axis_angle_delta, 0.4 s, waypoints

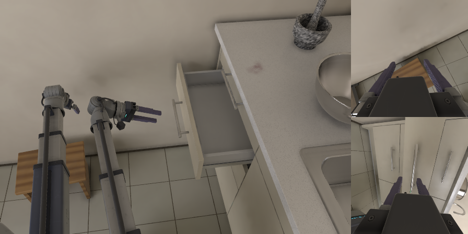R 641 294 679, 65 -65 -40, 28 -28 92, 40. L 501 706 561, 29 34 -90, 41 -89 -20, 80. Camera 73 -192 1609, 52 35 -78, 60 -80 3

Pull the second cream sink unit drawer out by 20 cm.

done
